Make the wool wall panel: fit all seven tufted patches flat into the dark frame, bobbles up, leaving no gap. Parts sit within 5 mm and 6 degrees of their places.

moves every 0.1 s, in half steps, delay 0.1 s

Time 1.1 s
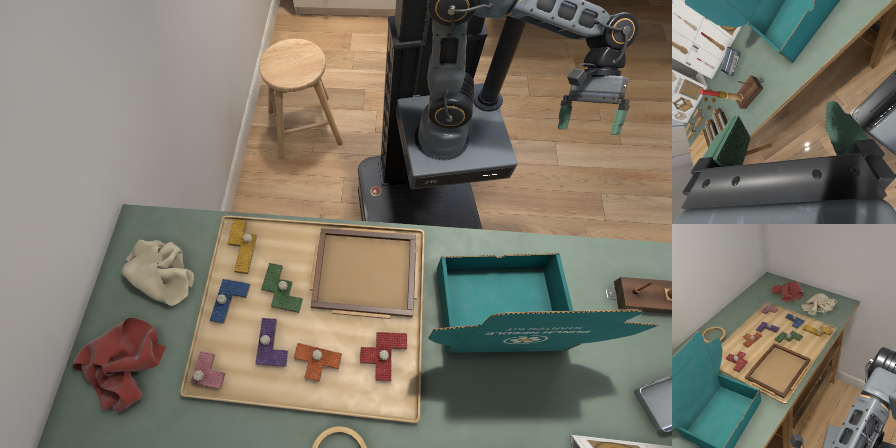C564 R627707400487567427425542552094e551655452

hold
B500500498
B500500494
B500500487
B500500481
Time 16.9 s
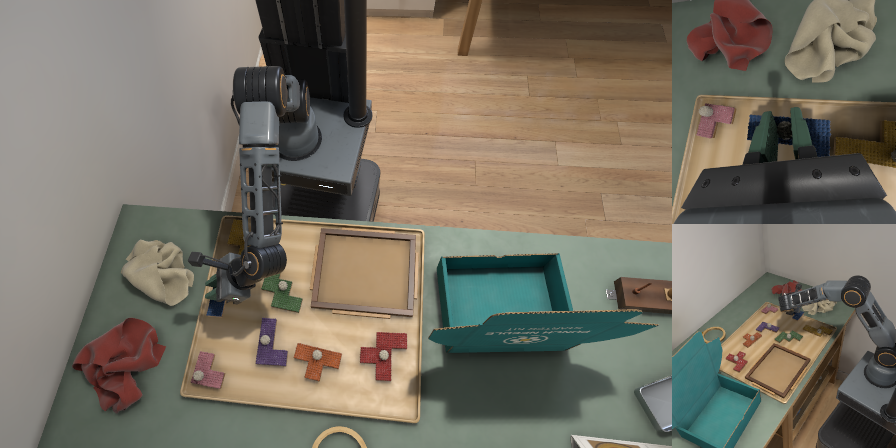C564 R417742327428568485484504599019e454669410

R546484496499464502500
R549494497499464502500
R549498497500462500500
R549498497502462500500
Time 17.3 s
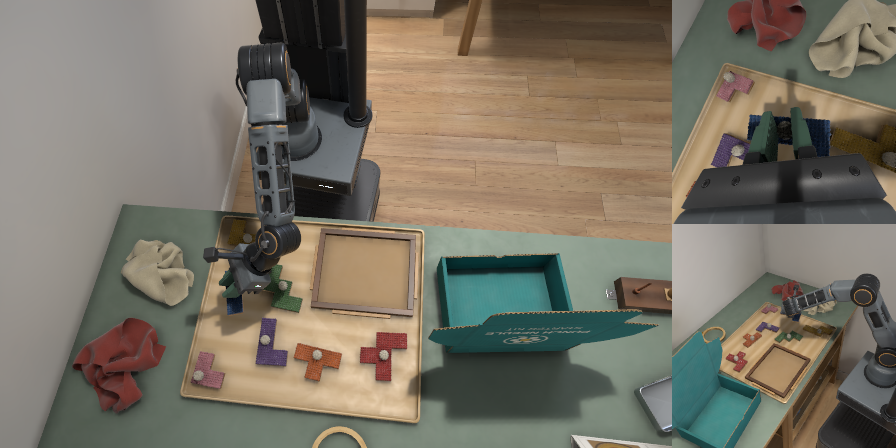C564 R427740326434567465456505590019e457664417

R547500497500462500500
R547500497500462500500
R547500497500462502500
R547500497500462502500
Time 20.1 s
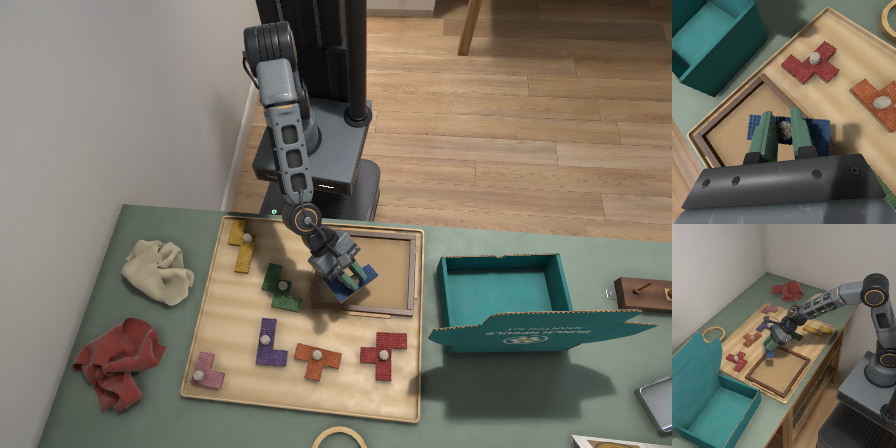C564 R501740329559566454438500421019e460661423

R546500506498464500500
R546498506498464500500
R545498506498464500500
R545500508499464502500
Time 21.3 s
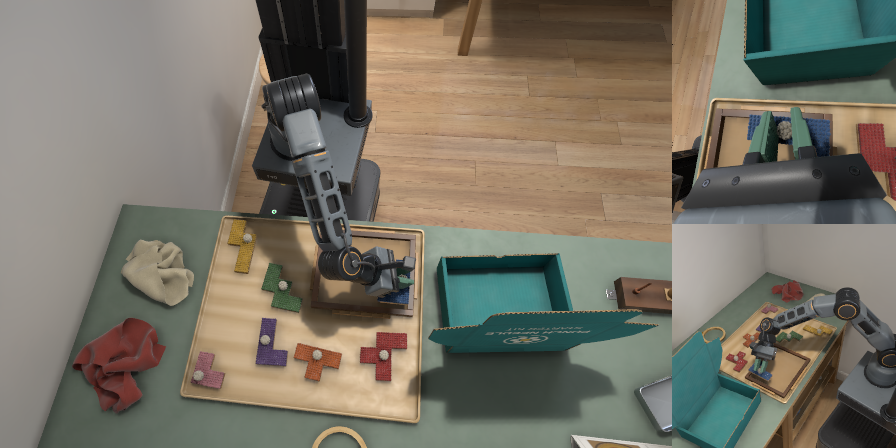C564 R527751333573568507509500400019e470677402

R500516500
hold
hold
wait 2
R496504501
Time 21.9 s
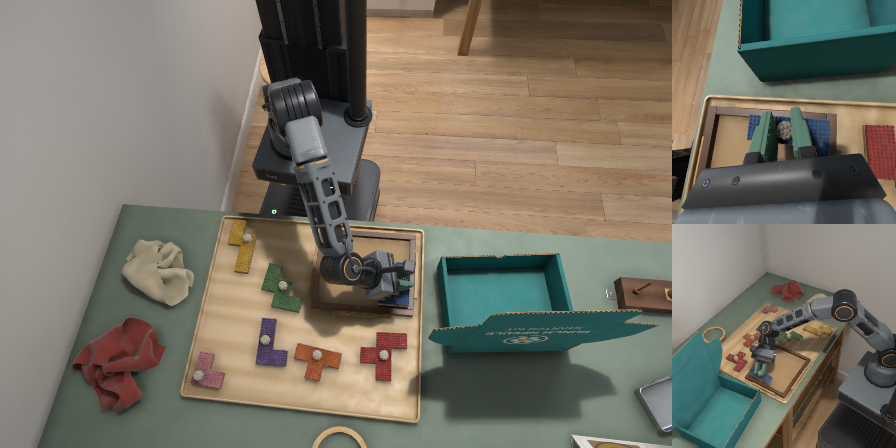C564 R527753333573568507509500400019e470678401

R493508504500502502500
R495512503
R498514500
R500514498
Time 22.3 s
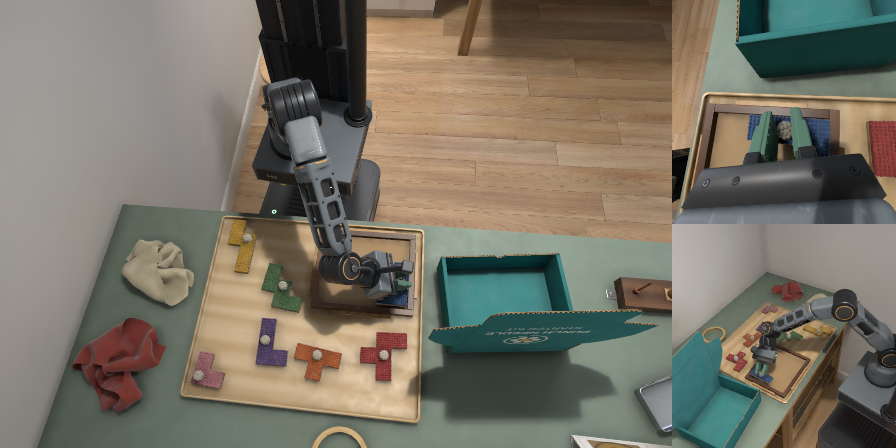C564 R526755333573568506508501400019e470678401

R500512500
R501512498
R505510495
R505508495
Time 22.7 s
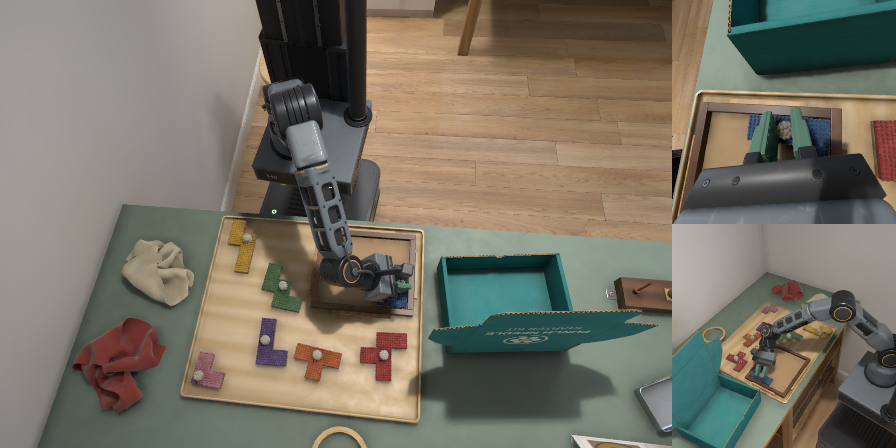C564 R526758333573568506508501400019e470679399

hold
R500502500
hold
hold
R500502500500500500510
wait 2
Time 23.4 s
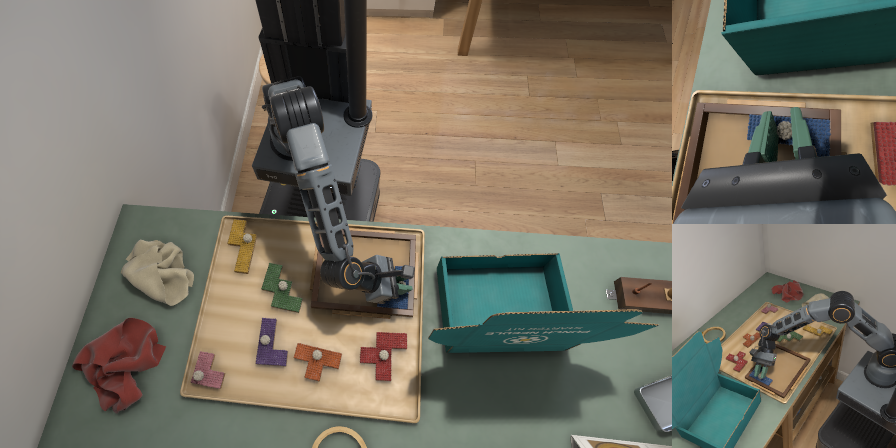C564 R526758332573568507508501400019e471680399

hold
hold
hold
hold
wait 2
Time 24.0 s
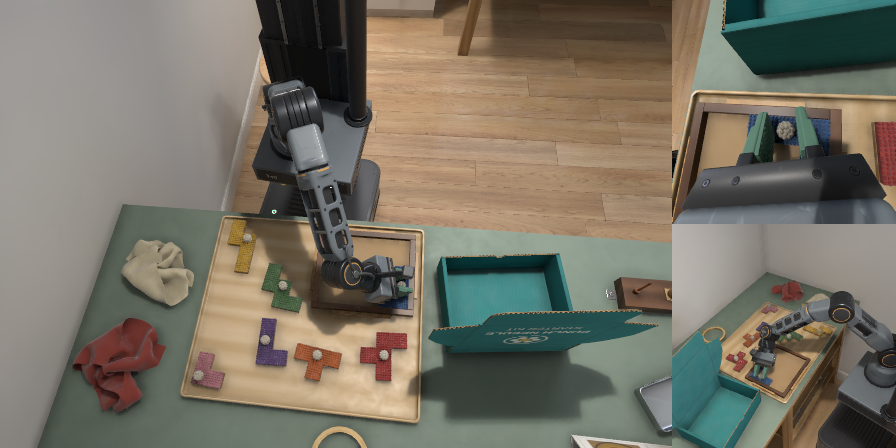C564 R526759332573568507508501400029e471680399

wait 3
R496468499
R487438495500502500511
R460438485500504500500
R430458473500508500500
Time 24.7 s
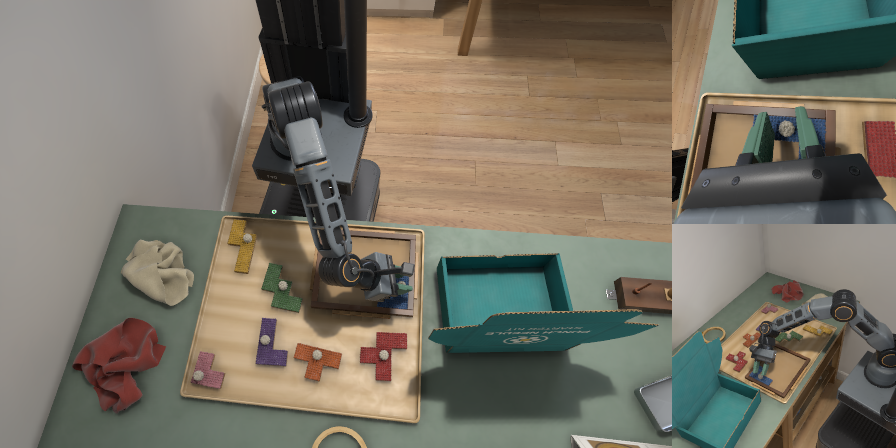C564 R524750332573568506507501400029e468676402

R412478467500510500500
R408492466500510500500
R408500464500510500500
R406500464500512500500
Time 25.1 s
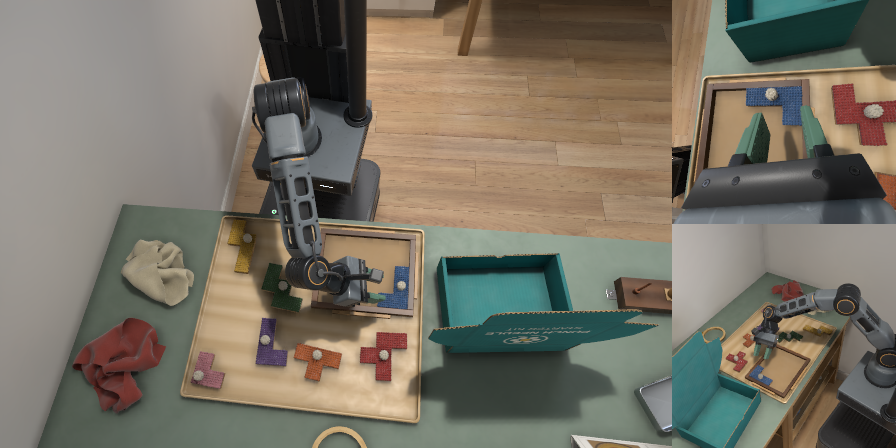C564 R505746324573568500500501400040e459676400

R404500465500512500500
R406498464500512500500
R406500464500514500500
R404500465500514500500
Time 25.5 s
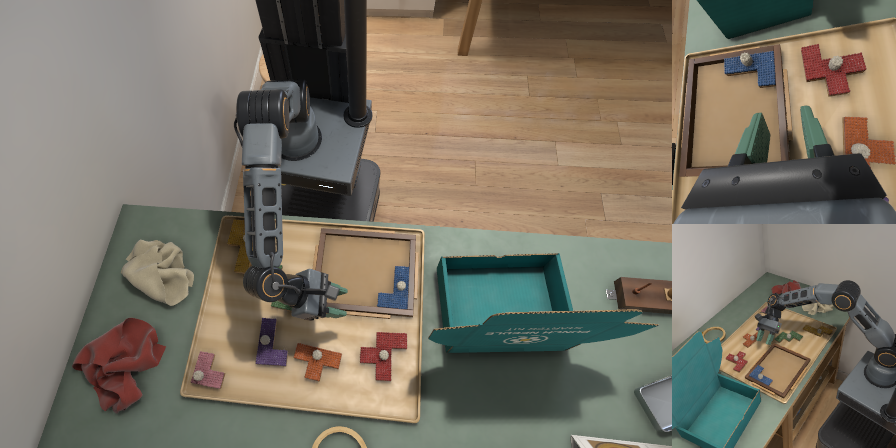C564 R483746316573568493490501400040e451679397

R406500464500512502500
R406500464500512502500
R406500464500512500500
R410502465500510500500
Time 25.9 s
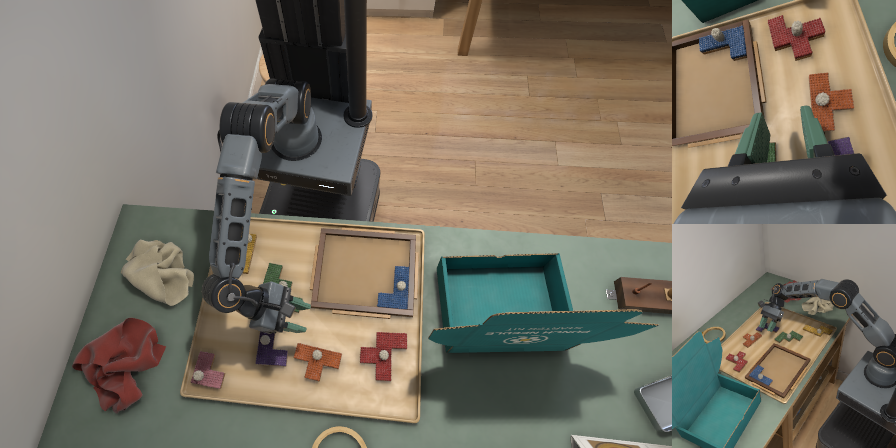C564 R462745308572568487481501402040e441686393

R425508470500508500500
R442516479500508500500
R464524488
R484526493498502500500
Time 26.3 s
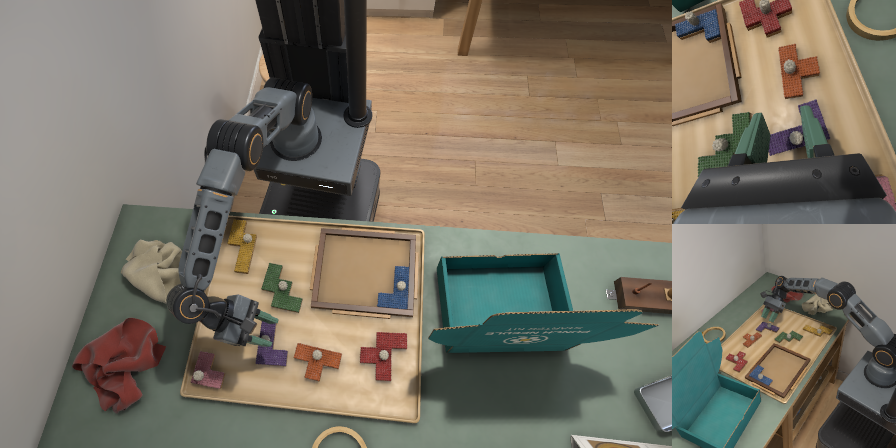C564 R447748302571568482475501403040e435694390

R495516497498502500500
R500504500500502500500
R500500500
hold
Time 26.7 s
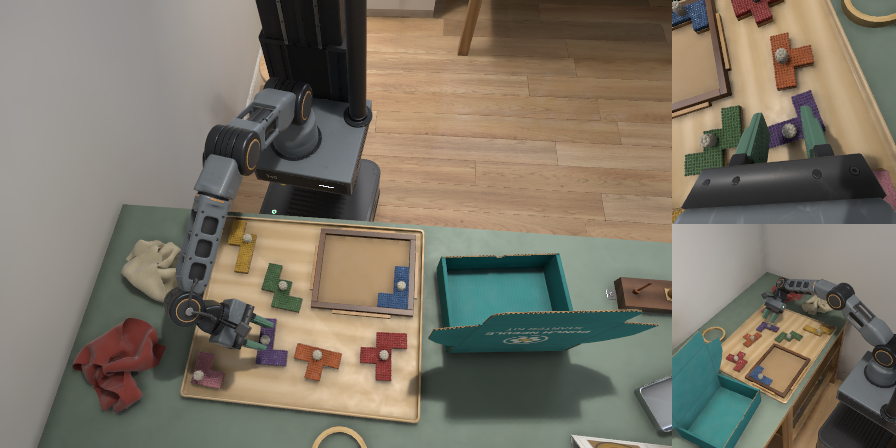C564 R446751302571568481474501403040e435694389

R500500500
hold
R500502500
R500516498
R500532498
R500536500
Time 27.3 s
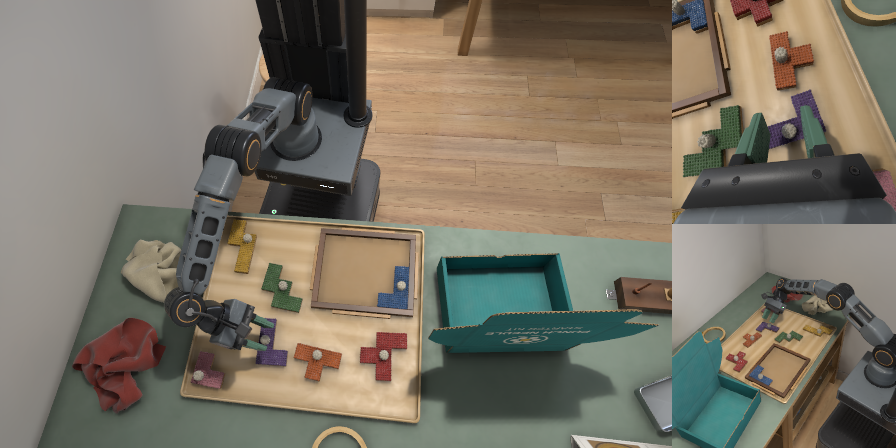C564 R445753302571568481474501404040e435696388

R500530500
R500520500
R500512500
hold
